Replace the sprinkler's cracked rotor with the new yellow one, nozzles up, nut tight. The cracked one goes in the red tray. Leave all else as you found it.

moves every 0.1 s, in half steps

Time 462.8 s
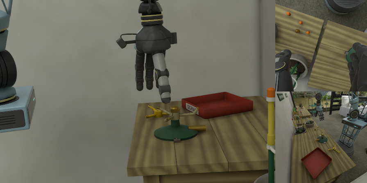C512 R512553511500600499480501598152t500408676i530590678m500590678r470590678e415425533

hold
Ri500503499r500503499
Ri500513494r500513494
Ri500520490r500520490
Ri500527483r500527483
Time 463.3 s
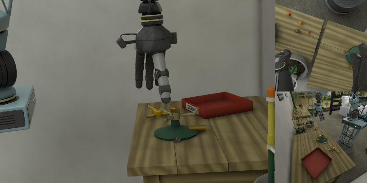C512 R512553511500600499480501598152t500408676i530602673m500590678r470602673e415425533

Ri500521485r500521485
Ri500513489r500513489
Ri500507494r500507494
hold
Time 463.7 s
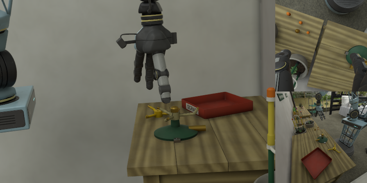C512 R512553511500600499480501598152t500407676i530624657m500590678r470624657e415425533

hold
R501500507500510500500t500504500m500497500
R504502519500524500500t500507500m500493500
R507504534500542500500t500510500m500490500
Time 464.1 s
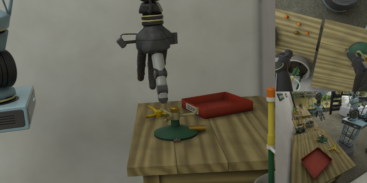C512 R512553513500600499492501600148t500413676i530625657m500584679r470625657e415425534

R511504550500560500500t500510499m500490499
R512506560500572500500t500509499m500490499
R512506563500574500500t500508500m500490500
R512506560501574501500t500507500m500490500
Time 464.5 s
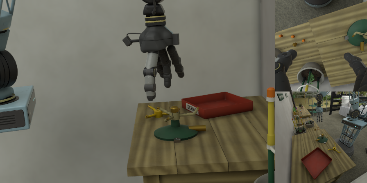C512 R515554526500600499543500590124t500424676i530625657m500571678r470625657e418424541

R512506557501574501500t500506500m500490500
R512506557500574500500t500507500m500489500
R512506560500572500500t500507500m500489500
R512504560500572500500t500508499m500489500
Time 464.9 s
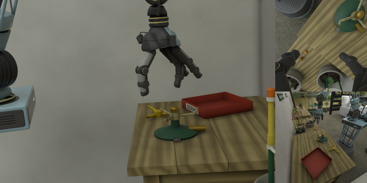C512 R518556539500600500584500554103t500431676i530625657m500558678r470625657e421424547

R511506558500574500500t500509500m500489500
R511506558500574500500t500509500m500488500
R512506560500572500500t500509500m500488500
R514506558500572500500t500509500m500488500
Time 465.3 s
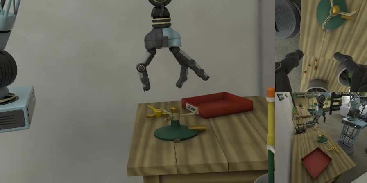C512 R520557551500600500600500502079t500441676i530625657m500544678r470625657e424425554

R512506560501574501500t500509500m500490500
R511506558501574501500t500509500m500495500e513504523
R511506558500574500500t500510500m500497500e513504523
R512506557500572500500t500511500
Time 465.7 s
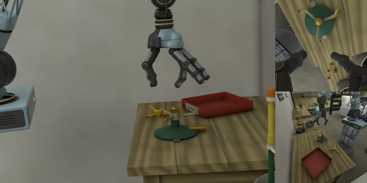C512 R523558564499600500586501449062t500452676i530625657m500537678r470625657e427426559

R512506560500572500500t500511500
R514506558500574500500t500505499i500499501m500490498r500499501
R512504560500574500500t500501500i500500501m500499500r500500501
R511506558500572500500t500502500
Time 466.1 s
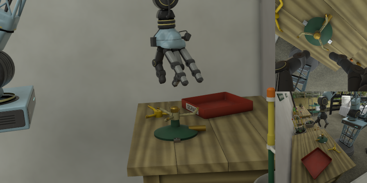C512 R525559576499600501547501412051t500458676i530625657m500532677r470625657e430427567

R508506547500558500500t500504500
R507504531499542499500
R505500514499522499500i500501499r500501499
hold
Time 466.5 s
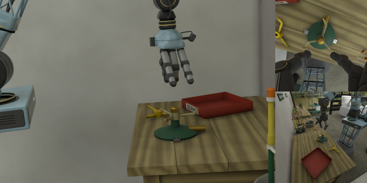C512 R527560582500600500522500402050t500462676i530624658m500535678r470624658e431428572

R500500500
hold
R500500500500502500500t500502500m500498500
R501506501500516500500t500503499i500501499m500495499r500501499
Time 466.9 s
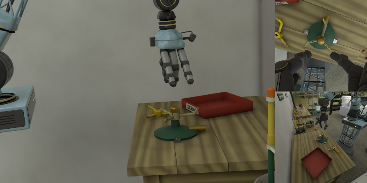C512 R527560582500600500520500402048t500463676i530623658m500534678r470623658e431428572

R501516501500534500500t500513497i500498501m500480495r500498501
R504530502500558500500t500502500i500501499m500499500r500501499
R506540500500578500500i500504496r500504496
R504544502500588500500i500503497r500503497
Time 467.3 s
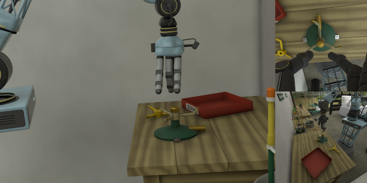C512 R528567583500600500473500404040t500467675i530621660m500530677r470621660e434430575

R504544502500592500500i500505496m500504501r500505496e522516526
R503546500500594500500e523518528
R504546499499594499500e523520533
R504544502499590499500
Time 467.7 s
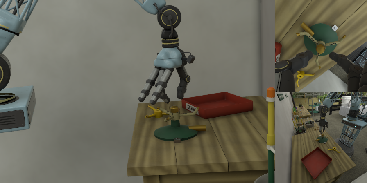C512 R529577583500600500418501443043t500466676i530623658m500532678r470623658e439434582

R501538501499582499500i500502498
R501534499500568500500
R500524500500552500500e513516537
R500516500500534500500e506514538
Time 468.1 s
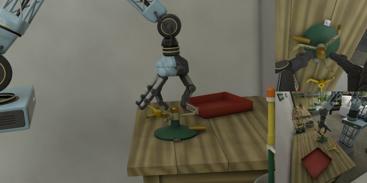C512 R529583583500600500401500487043t500466676i530623659m500532678r470624658e443437590

hold
R499502499
R500500497500500500500
hold
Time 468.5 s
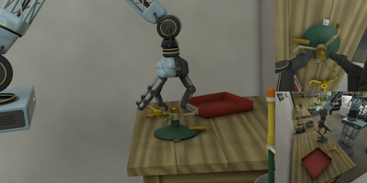C512 R529584583501600500400501490043t500466676i530623659m500532678r470624658e443438592

hold
R500502500500498500500t500503500i500502498m500497500r500501499
R500504500500496500500t500506500m500494500e502504514
R500506500500496500500t500509500m500490500e502506520
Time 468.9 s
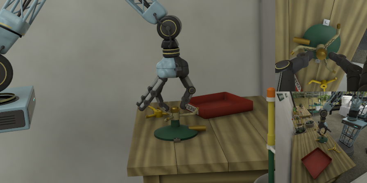C512 R529584583501600500401501489035t500469676i530622660m500528678r470623659e443439593

R499506501500496500500t500511500m500489500e502506514
R499504499500492500500t500505500m500497500
R500500500500484500500t500507498i500501499m500487495r500500499
R500500500500454500500t500520491i500498501m500466483r500497502
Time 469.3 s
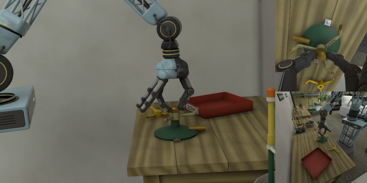C512 R529585583500600500402501478025t500475676i530621660m500523678r470621661e444439595

R500500500500422500500t500533483i500495504m500449468r500494505
R500500500500406500500t500534481i500493505m500448466r500494505
R500498500500404500500t500536481i500495504m500446465r500495504
R499498499500404500500i500497502r500496503
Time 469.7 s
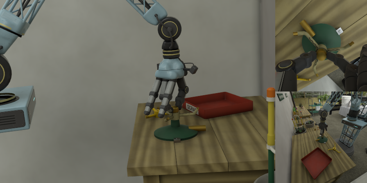C512 R529585583500600500438500422022t500477674i530610669m500522677r470612667e445438588

R499498499500404500500i500499501r500496503
R499498499500404500500
R499498499501404501500i500498501
R499498499501404501500
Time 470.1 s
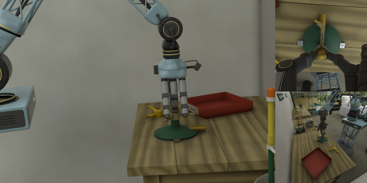C512 R529585583500600500505500400022t500477674i530608670m500522677r470609670e445437580

R500498500501404499500e504496455
R500496500501404499500i500496502r500499501
R500496500500404500500
R500498500500404500500i500495503
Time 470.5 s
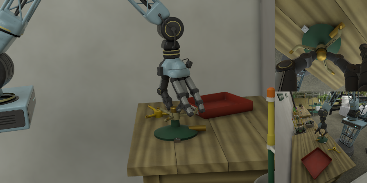C512 R529585583500600500563500422022t500477674i530604672m500522677r470607671e447437571

R500496500501404499500i500495503
R500496500501404499500
R500496500500404500500
R500496500500404500500
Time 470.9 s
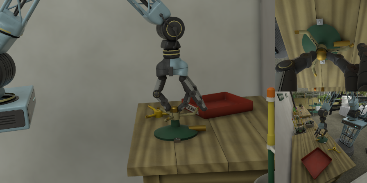C512 R529585583499600500600501492022t500477674i530600675m500522677r470606671e448437563

R501496501500404500500
R501496501501402499500e504508455
R501496501501400499500
R501496501501400499500
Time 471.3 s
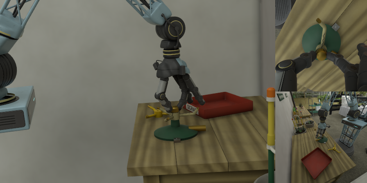C512 R529585583500600499579501561022t500477674i530600675m500522677r470606671e449439554

R500496503501400499500
R500496503501400499500
R500496503501400499500
R500496503501400499500
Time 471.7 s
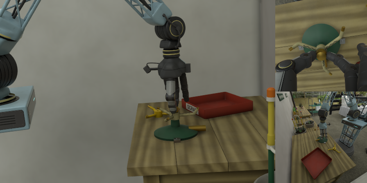C512 R529585583500600499516501599022t500477674i530600675m500522677r470606671e450441546

R500494503503402500500e507516449
R500494503501404501500
R500496503501404499500
R498494504501404499500
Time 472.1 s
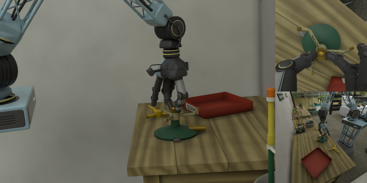C512 R529585583501600499447501585022t500477674i530600675m500522677r470606671e452445536

R498494504501404499500e507524446
R500494503503406500500
R497494503503412500500
R498494504500414500500e509534445
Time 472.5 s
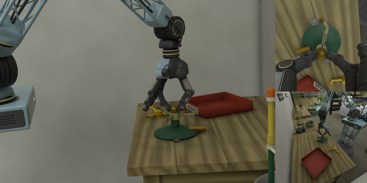C512 R529585583501600499405501532022t500477674i530600675m500522677r470606671e453450525

R498494504500410500500
R499494501501406501500
R497494503501406501500
R499496501501408501500m500445463
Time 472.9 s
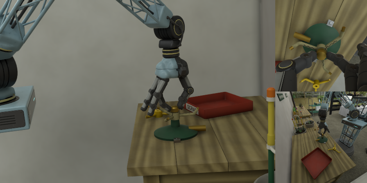C512 R529585583501600500407501464021t500477674i530600675m500522678r470606671e455458514

R499496501501430501500
R499498501500466500500
hold
Rt500531484m500450468
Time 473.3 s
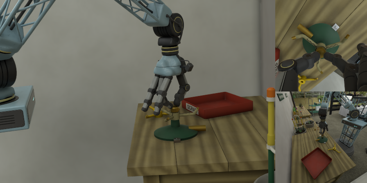C512 R529583583501600500418501443008t500485671i530600675m500517675r470606671e456460510

R503514503501500501500t500524487i500500499m500454470
hold
Rt500525487i500499500m500452469
Rt500522489i500502499m500457473r500504497
R503514503500504500500t500507497i500512493m500477489r500510493
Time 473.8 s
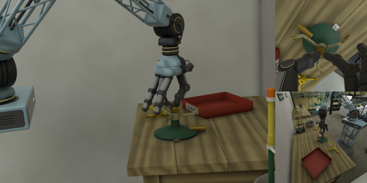C512 R529583583501600500418501442008t500485671i530599674m500517675r470606671e456461510

R503514503500506500500t500489503i500519488m500503500r500517487
R503514503500506500500t500482505i500519487m500514503
R501512501501506501500t500479505i500514489m500516503r500508493
R499510501501508501500t500481504i500509493m500515503r500505496
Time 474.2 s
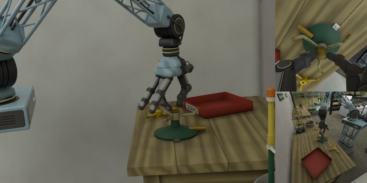C512 R529584583500600500416500445032t500472675i530620661m500528678r470622660e456461511

R497502500500528500500t500493502m500505501e500492508
R499500501500562500500t500500501m500499500
R500500500499586501500t500503500
R500500500499594501500
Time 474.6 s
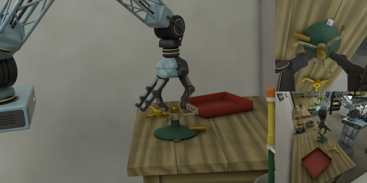C512 R529585583500600500402500482043t500466677i530625657m500532678r470624657e455457516

R500500500500596500500
R500500500500596500500e490470542
R500498500499596501500
R500500500499596501500
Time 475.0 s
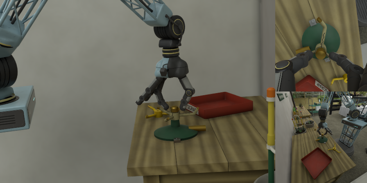C512 R529585583500600500414500551041t500466676i530625657m500531678r470624657e453450526

R500500500500594500500
R499500499500594500500
R500500500499596501500
R500500503499596501500
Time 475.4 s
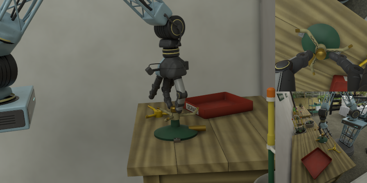C512 R529585583500600499469501595041t500467676i530625657m500531678r470624657e451444536

R500500500500596500500e495486538
R500498497500596500500
R500498500500596500500
R500500503500594500500
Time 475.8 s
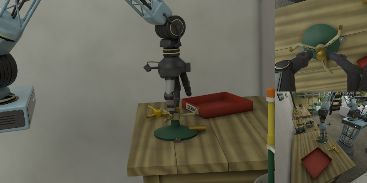C512 R529585583500600500540500592041t500467676i530625657m500531678r470624657e450441545

R500500500499594501500
R499500499499596501500
R500500500500596500500
R499498501500596500500
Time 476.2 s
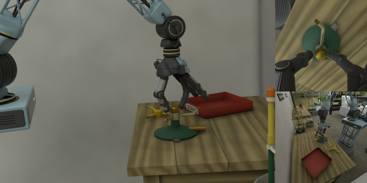C512 R529585583500600500590500543041t500467676i530625657m500531678r470624657e448438555

R499500499500596500500e495494532
R500500500499596501500
R500500500499594501500
R501500501500594500500
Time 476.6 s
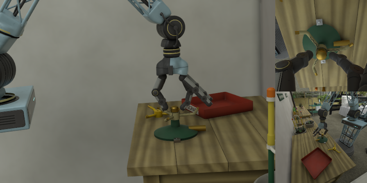C512 R529585583499600500598501481041t500467676i530625657m500531678r470624657e447437562

R500500500500596500500
R499500499500596500500
R500500500497596500500
R500500500497596500500e496500534
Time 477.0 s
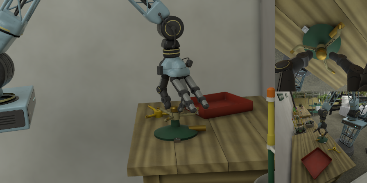C512 R529585583500600501554501416041t500467676i530625657m500531678r470624657e446437571

R500500500500594500500
R500502497500594500500
R499502499499596501500
R499502501499596501500
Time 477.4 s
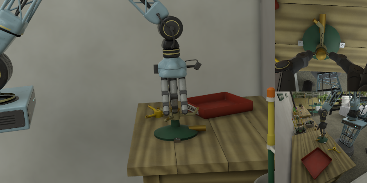C512 R529585583500600501486501401041t500467676i530625657m500531678r470624657e445437578

R500500500500596500500
R501500499499596499500
R501500499497596500500
R500500500499594501500
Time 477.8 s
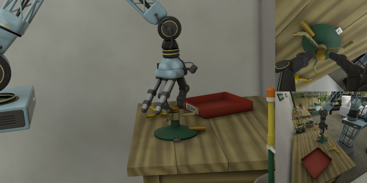C512 R529585583501600501430501429041t500467676i530625657m500531678r470624657e444438587

R499500499500594500500e496506534
R500500497500590500500
R501500499500556500500
R501500501499520501500
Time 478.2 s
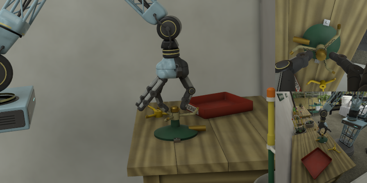C512 R529585583501600501401501487041t500467676i530625657m500531678r470624657e444439594

R499500499
R499500499
Rt500503500m500498500
R500500500500496500500t500506500m500494500
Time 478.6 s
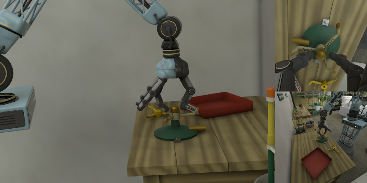C512 R529585583500600500400500490039t500468676i530625657m500530678r470624657e444439594

Rt500506500m500491500e498500507
R499500499500496500500t500506500m500495500
R499500499500496500500t500506500m500495500e497502514
R499498499499492499500t500503499i500499500m500496499
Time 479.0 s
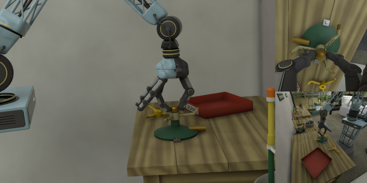C512 R529585583500600500401500487027t500474677i530625657m500524678r470624657e444439596

R500500500500484500500t500511496i500497503m500483494r500496504
R500500500500454500500t500519492i500493506m500472487r500493506
R500500500500422500500t500523490i500493506m500467484r500493506
R500498500501406499500i500490508m500468485r500492506
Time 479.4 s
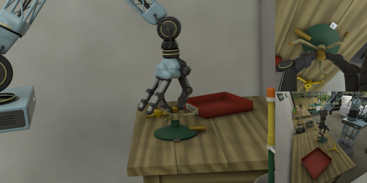C512 R529585583501600500415500448023t500475675i530616665m500522677r470618663e444439593

R500498500503404500500t500523491i500493506m500467485r500492506
R499498499500404500500i500495503r500492506
R499498499500404500500i500497502r500492505
R497498500500404500500i500495503r500493505
